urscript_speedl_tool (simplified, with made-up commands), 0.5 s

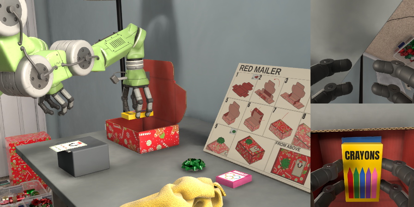R -75 302 1420, 0 100 0, -53 0 85, 48, tips 18 -32 146, 18 33 146, -18 32 146, -18 -32 146. L -360 309 1508, 19 93 31, -85 0 52, 27, tips 18 21 130, 18 -22 130, -18 -21 131, -18 21 131. Base. Camera 1169, -1 19 98, 100 5 0

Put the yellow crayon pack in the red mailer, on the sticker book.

right: speedl(in_tool([-0.018, -0.002, 0.029, 0.00, 0.00, 0.00]), a=5)
right: rq_move(187)
right: set_thumb([0.000, 0.000, 0.000])
right: set_index([0.000, 0.000, 0.000])
right: set_middle([0.000, 0.000, 0.000])
right: set_ring([0.000, 0.000, 0.000])
left: speedl(in_tool([0.000, 0.000, 0.000, 0.00, 0.00, 0.00]), a=5)
left: rq_move(200)
left: set_thumb([0.000, 0.000, 0.000])
left: set_index([0.000, 0.000, 0.000])
left: set_middle([0.000, 0.000, 0.000])
left: set_ring([0.000, 0.000, 0.000])
set_base([0.000, 0.000, 0.000])
